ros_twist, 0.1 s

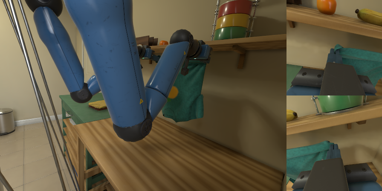R 636 -156 455, 98 1 -18, 1 -100 0, 2. L 629 155 455, 98 0 -18, 0 -100 0, 4. Base. Camera 6 -446 397, 65 73 -21, 75 -65 8

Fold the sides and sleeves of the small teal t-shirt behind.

right_twist: {linear: {x: 0.121, y: 0.000, z: -0.043}, angular: {x: -0.02, y: 0.06, z: -0.03}}
right_gripper: {position: 0.003}
left_twist: {linear: {x: 0.121, y: 0.004, z: -0.048}, angular: {x: -0.03, y: 0.05, z: 0.00}}
left_gripper: {position: 0.006}
cmd_vel: {linear: {x: 0.000, y: 0.000}, angular: {z: 0.00}}
